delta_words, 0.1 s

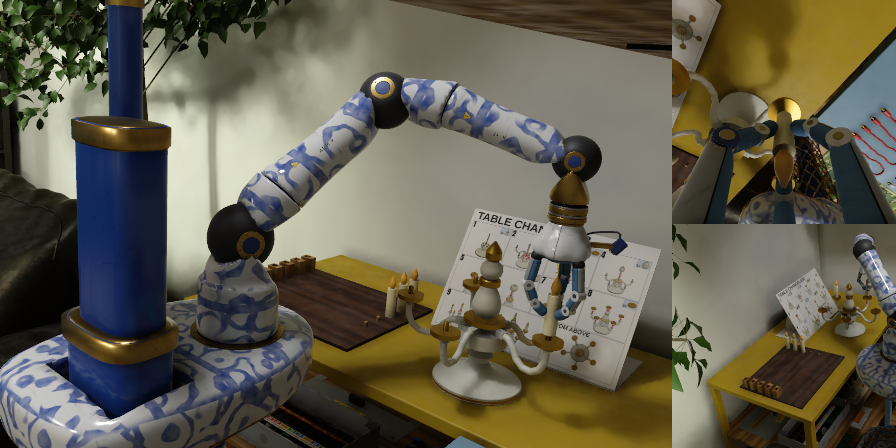R 390 370 995, 1 100 0, -55 1 -83, 16, tips 0 -16 146, 15 8 146, -13 8 146. Base. Camera 582, 2 25 97, 100 -7 0

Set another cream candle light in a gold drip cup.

R down 2 close 15t500511495i484491491m515491492 B500500500
